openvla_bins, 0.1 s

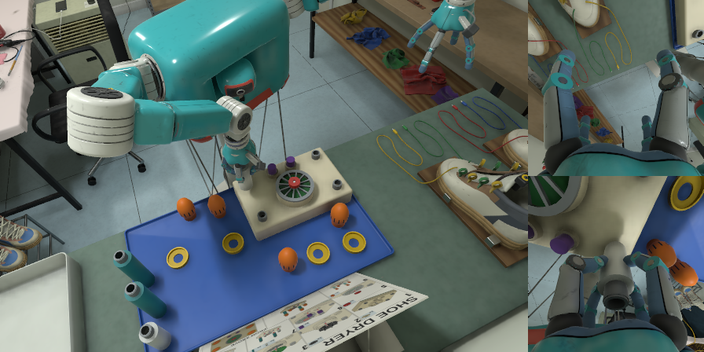R -59 -13 899, 5 58 81, -100 -3 8, 32, tips 0 -23 122, 22 0 122, 0 22 122, -23 0 122. L 424 -296 784, 9 60 80, -71 60 -37, 126, tips 0 73 123, 73 0 123, 0 -73 123, -73 0 123. Base. Camera 1631, -9 -60 -80

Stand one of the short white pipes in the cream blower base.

127 128 127 128 128 128 30 128 116 134 146 128 138 128 146 138 110 128 137 128 128 128 128 128 128 255 128 128 128 128 128 128 128 128 128 128 128 128 128 128 128
